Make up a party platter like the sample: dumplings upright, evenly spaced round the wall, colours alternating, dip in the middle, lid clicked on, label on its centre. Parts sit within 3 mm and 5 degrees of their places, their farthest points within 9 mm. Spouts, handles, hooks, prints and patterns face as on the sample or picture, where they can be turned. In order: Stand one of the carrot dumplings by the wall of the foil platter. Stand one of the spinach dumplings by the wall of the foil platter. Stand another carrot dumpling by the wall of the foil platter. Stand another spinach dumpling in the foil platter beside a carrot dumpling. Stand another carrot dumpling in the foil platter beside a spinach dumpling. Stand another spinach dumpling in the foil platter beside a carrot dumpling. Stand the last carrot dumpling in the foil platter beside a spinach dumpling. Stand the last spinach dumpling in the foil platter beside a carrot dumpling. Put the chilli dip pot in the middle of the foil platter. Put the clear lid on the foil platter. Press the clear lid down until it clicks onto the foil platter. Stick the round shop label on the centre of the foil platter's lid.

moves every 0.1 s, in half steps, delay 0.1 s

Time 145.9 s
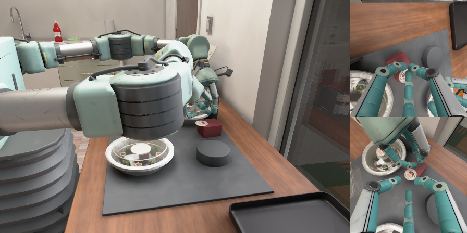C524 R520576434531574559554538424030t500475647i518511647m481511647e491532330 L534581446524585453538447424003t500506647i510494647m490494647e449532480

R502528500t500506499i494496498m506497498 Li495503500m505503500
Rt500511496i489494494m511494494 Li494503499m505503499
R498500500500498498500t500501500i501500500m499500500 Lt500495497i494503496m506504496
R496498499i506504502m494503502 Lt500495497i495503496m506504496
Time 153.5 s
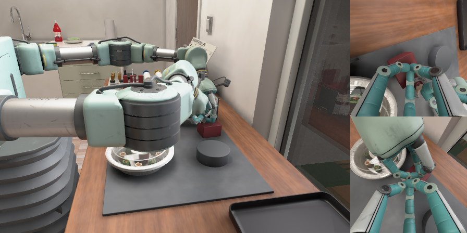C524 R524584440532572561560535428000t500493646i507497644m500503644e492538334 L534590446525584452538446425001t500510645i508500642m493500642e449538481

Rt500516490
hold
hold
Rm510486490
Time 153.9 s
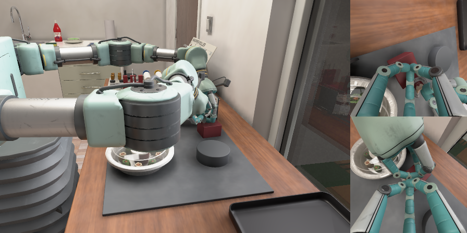C524 R524584440532572561560535428000t500494646i507496644m500503644e492538334 L534590446525584452538446425001t500510645i507500642m493500642e449538481

Rt500515491
hold
Rm510485490 Li498494502
hold
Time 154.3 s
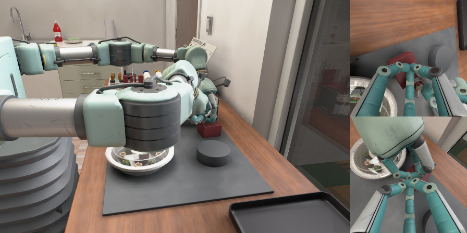C524 R524584440532572561560535428000t500494645i507496644m500504644e492538334 L534590446525584452538446425001t500510645i507500642m493500642e449538481

Rm509485490
hold
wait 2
Rt500515490i479497487m508484490
hold
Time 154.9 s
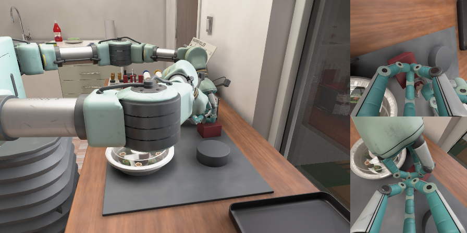C524 R524584440532572561560535428000t500494645i507496644m500504644e492538334 L534590447525584452538446425001t500510645i507500642m493500642e449538481

hold
hold
Rm508483491
hold
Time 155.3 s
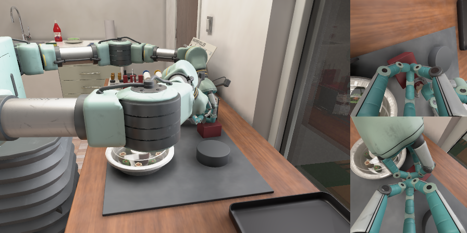C524 R524584440532572561560535428000t500495645i507496644m499504644e492538334 L534590447525584452538446425001t500510645i507500642m493500642e449538481

hold
hold
Rt500516490i479498487m507482490
hold
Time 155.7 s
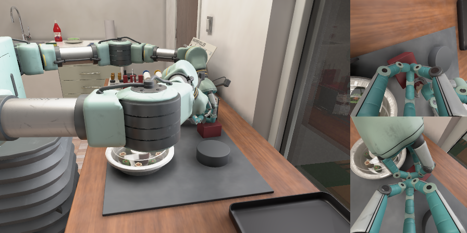C524 R524584440532572561560535428000t500495645i506496644m499504644e492538334 L534590447525584452538446425001t500510645i507500642m493500642e449538481

hold
hold
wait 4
Ri478498486
hold
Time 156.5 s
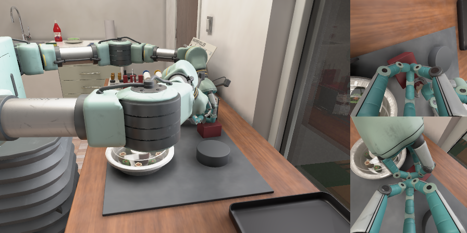C524 R524584440532572561560535428000t500495645i506496644m499504644e492538334 L534590447525584452538446425001t500510645i507500642m493500642e449538481

hold
Ri481498488
hold
hold
